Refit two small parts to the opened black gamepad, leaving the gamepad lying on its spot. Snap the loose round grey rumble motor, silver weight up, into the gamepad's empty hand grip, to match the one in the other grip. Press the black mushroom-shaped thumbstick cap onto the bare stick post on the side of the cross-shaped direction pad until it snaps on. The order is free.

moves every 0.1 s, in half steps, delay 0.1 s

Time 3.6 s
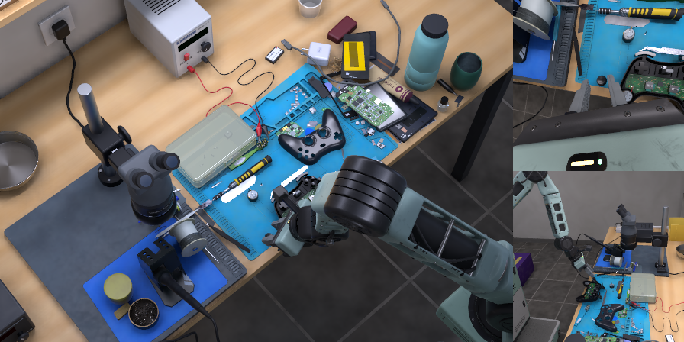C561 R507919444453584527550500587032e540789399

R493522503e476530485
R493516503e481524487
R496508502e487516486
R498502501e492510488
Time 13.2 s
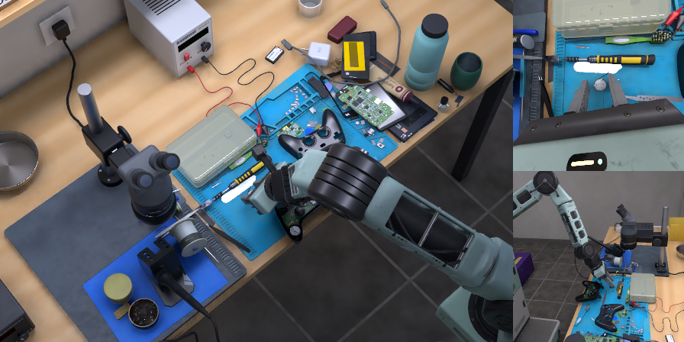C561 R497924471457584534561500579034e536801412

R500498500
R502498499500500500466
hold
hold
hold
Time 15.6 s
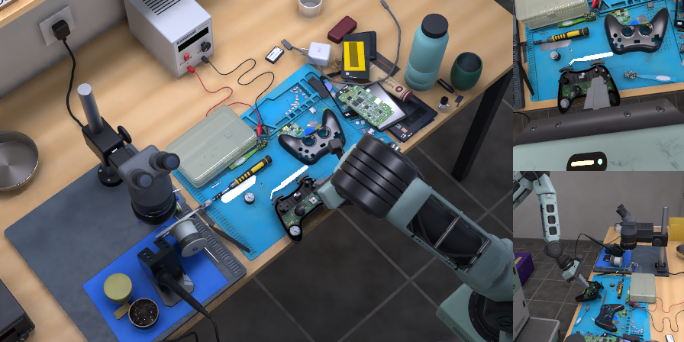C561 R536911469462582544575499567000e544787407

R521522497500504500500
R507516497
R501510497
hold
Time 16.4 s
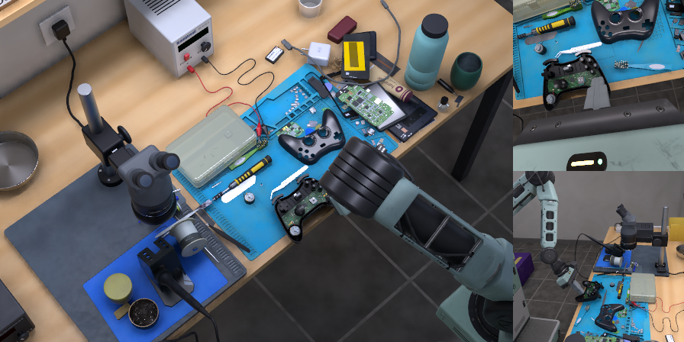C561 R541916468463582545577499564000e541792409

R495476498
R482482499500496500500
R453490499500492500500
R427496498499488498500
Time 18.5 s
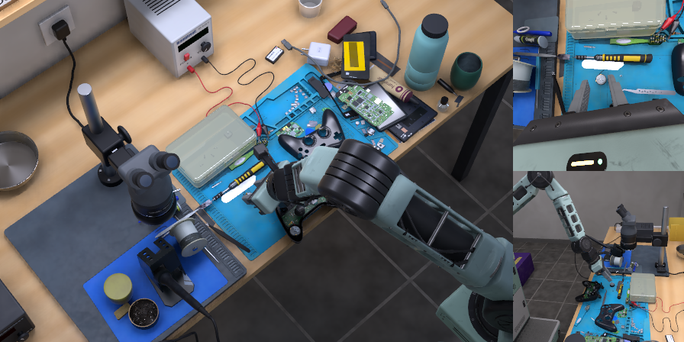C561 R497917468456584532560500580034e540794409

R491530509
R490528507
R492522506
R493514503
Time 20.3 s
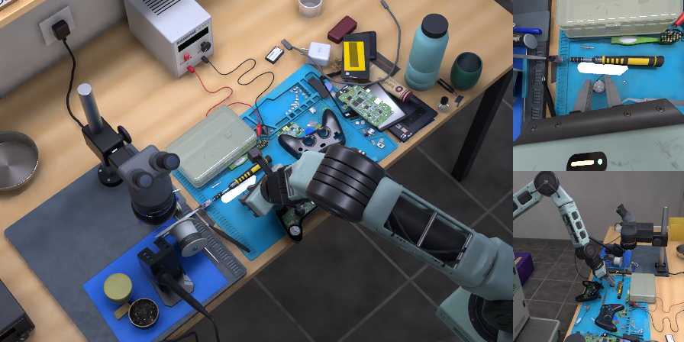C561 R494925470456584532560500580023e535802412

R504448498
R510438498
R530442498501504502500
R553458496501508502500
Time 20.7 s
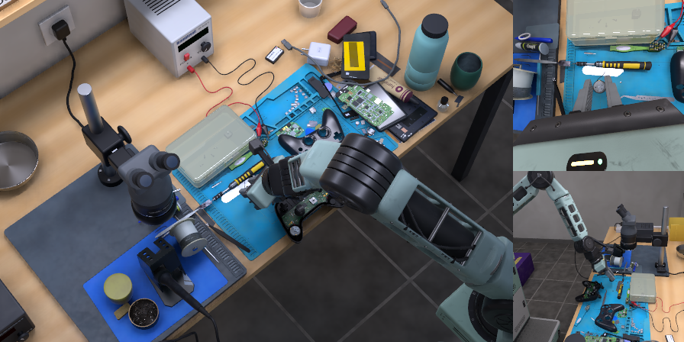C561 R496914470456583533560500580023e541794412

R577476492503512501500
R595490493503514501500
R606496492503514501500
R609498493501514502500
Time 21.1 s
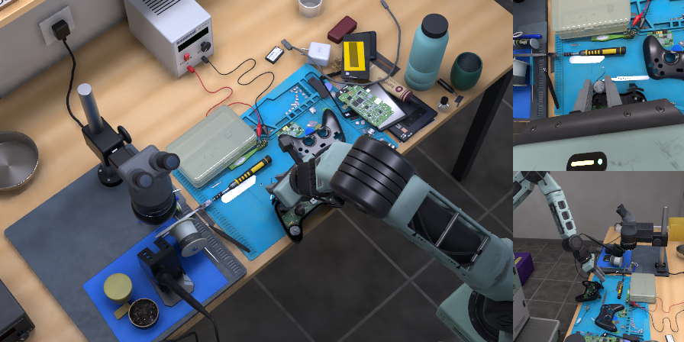C561 R512910469458583537566500575023e544787407

R606500492501514502500
R602502492501514502500
R584508493503512501500
R566516495503510501500
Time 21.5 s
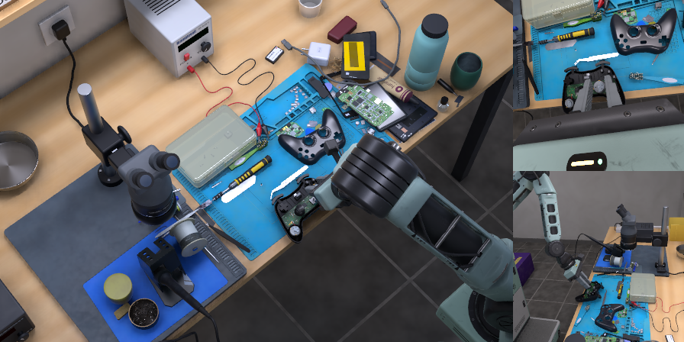C561 R534911468460582542573501568023e545786407

R542522497500508500500
R523522498500504500500
R508518499
R501510497
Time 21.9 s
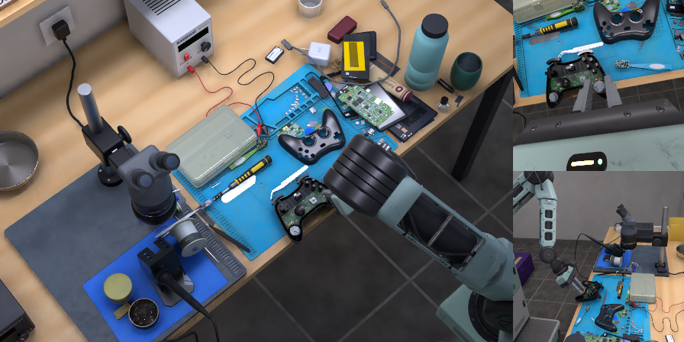C561 R541915468462581544576500565023e542791409

hold
R501500497
hold
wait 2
R500500500503500501500
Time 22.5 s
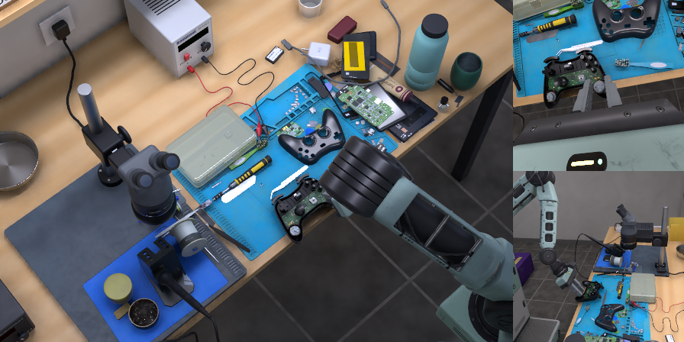C561 R541916467462581544576500565023e541793410

R502504499504500500500
R501508497
R501510497503500501500
R501510497
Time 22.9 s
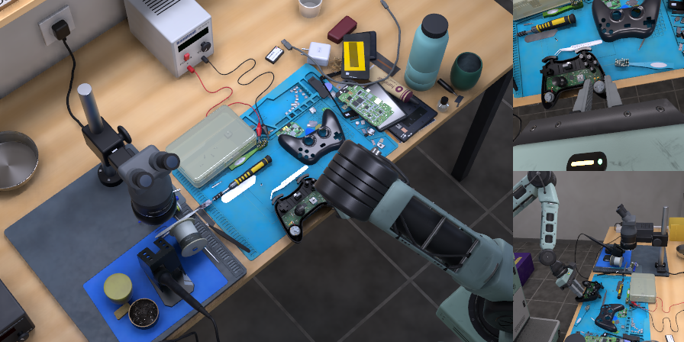C561 R542918467462580546576499565023e539795409

R502510499
R502508499
R500506500
R499502498
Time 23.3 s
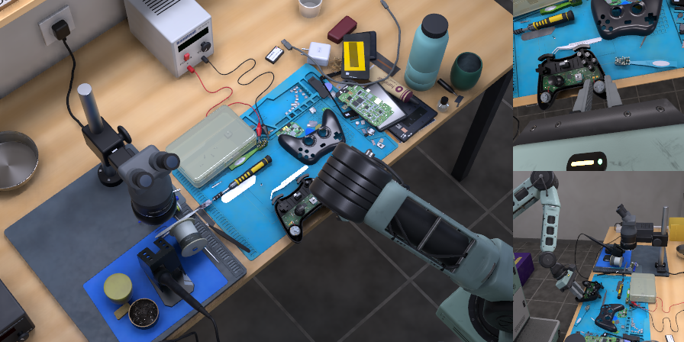C561 R542920468462580546576499565023e537798410

R499502498
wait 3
R501498497500500500515
R501498497500500500506
hold
hold
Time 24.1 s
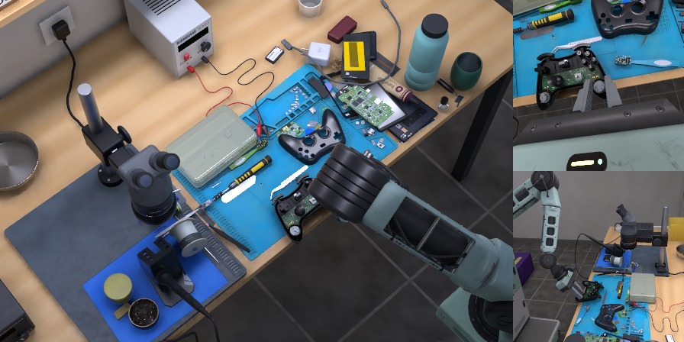C561 R542921467462580546576499565023e536799410

R500498500
hold
hold
hold
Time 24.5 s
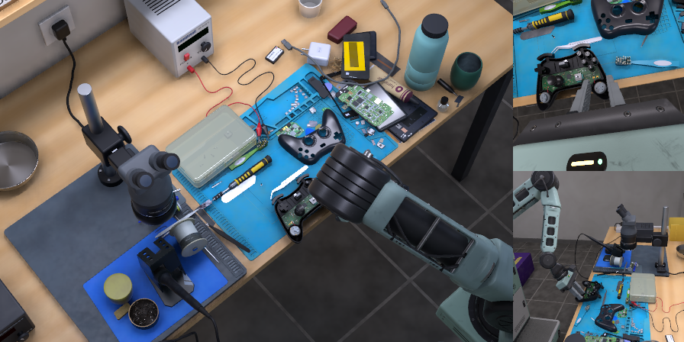C561 R542921468462580546576499565029e537799410

R501492497
R502484495
R502482495502500499471
hold
hold
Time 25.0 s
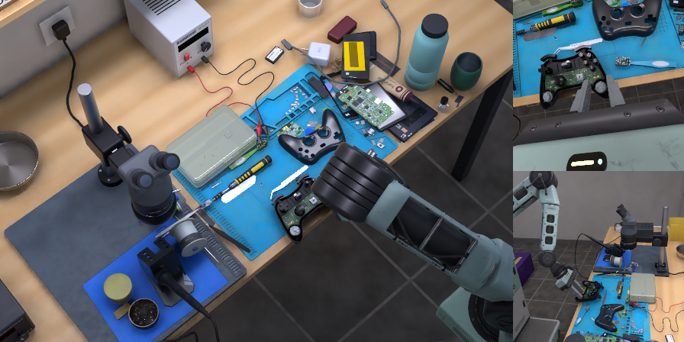C561 R542918467462580547576499565029e538796409

hold
hold
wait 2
R500502500
R500506500
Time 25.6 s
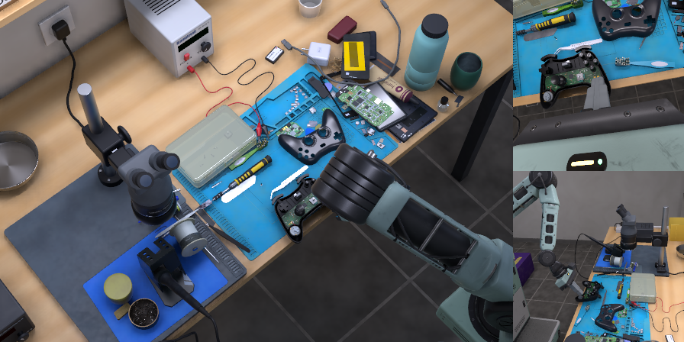C561 R542918467462580547576499565000e538796409

R500506500
R499504498
R499504498
hold
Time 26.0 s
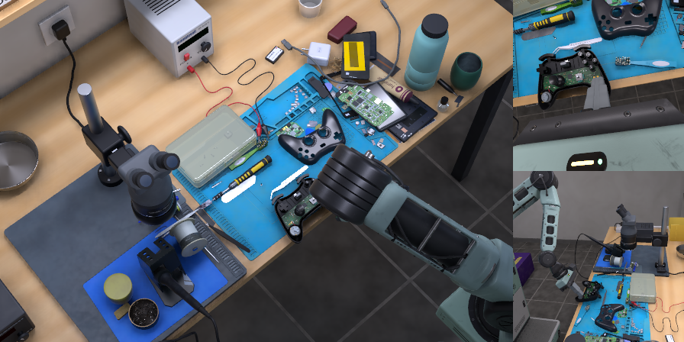C561 R542920467462580547576498565000e537798409

R502502499
hold
hold
hold
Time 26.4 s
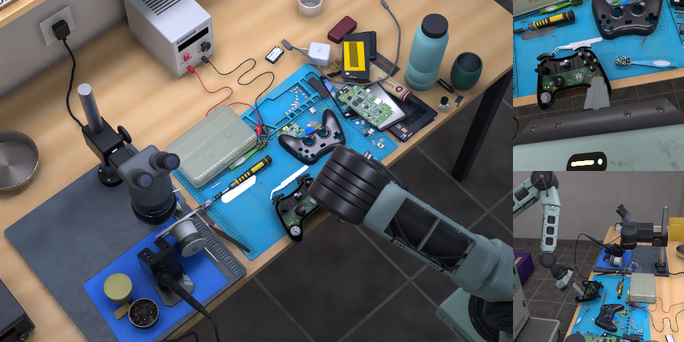C561 R542920467462580547576499565000e536798409

R500488500
R501472497500500500540
R501450497500500500540
R504434494500500500540
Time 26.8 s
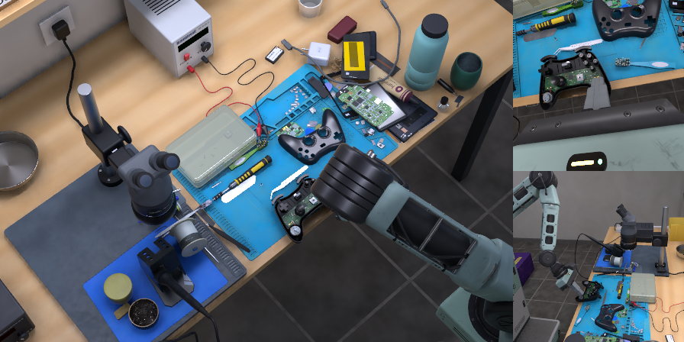C561 R541918467462580547576499565000e538796409

R511426486500500500540
R520430476500500500540
R518444477500500500540
R512460484499500498540
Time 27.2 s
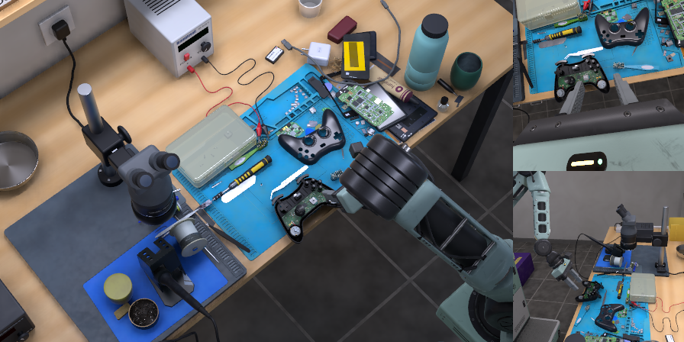C561 R544904465462580547576499565067e549781403

R505480491499500498530
R501492497
R500498500
hold
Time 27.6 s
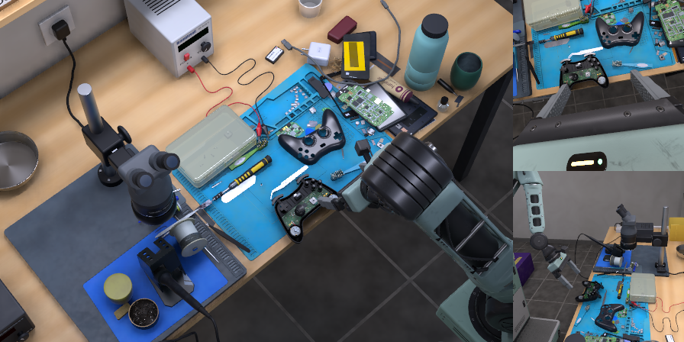C561 R545899463462580546576498565110e555775400

hold
hold
hold
hold
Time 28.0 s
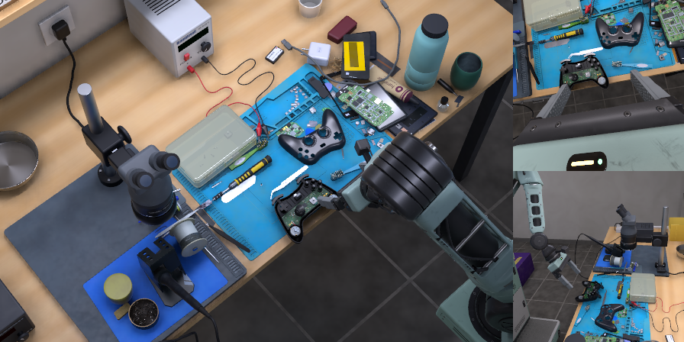C561 R545899463462580546576498565110e555775401

hold
hold
hold
hold
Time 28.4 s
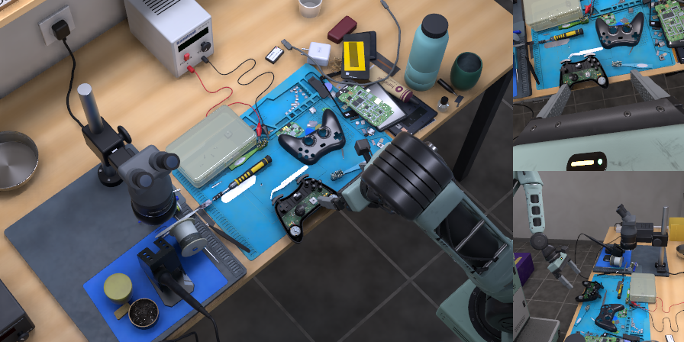C561 R545899463462580546576498565110e555775400

done
